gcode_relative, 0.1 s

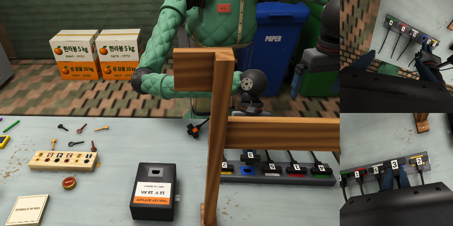R 944 -162 99, 49 -9 -87, -18 -98 0, 17. L 923 5 289, 0 0 -100, 0 -100 0, 110. Camera 1476 -445 699, -78 6 -62, 11 99 -4

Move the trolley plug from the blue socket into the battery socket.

T1 G91 G1 X-0.1 Y-0.2 Z1.3 A0.0 B0.0 C0.0 S0.1
